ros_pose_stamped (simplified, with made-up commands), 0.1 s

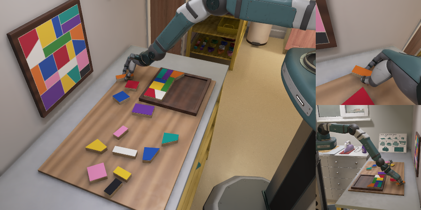R 695 -388 33, 49 19 -85, 35 -94 0, 12, tips 15 27 124, 16 65 126, 7 45 65. Base. Camera 492 621 746, 3 -75 -66, -100 -5 0
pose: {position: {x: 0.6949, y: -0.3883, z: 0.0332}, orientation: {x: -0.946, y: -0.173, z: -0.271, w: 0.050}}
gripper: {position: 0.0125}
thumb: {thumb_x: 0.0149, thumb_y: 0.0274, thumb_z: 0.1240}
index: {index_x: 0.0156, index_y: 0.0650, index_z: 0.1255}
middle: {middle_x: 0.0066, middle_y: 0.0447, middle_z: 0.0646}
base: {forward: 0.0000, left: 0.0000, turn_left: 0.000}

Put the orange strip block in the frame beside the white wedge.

pose: {position: {x: 0.6938, y: -0.3876, z: 0.0322}, orientation: {x: -0.936, y: -0.136, z: -0.321, w: 0.046}}
gripper: {position: 0.0000}
thumb: {thumb_x: 0.0169, thumb_y: 0.0333, thumb_z: 0.1230}
index: {index_x: 0.0163, index_y: 0.0589, index_z: 0.1241}
middle: {middle_x: 0.0066, middle_y: 0.0447, middle_z: 0.0645}
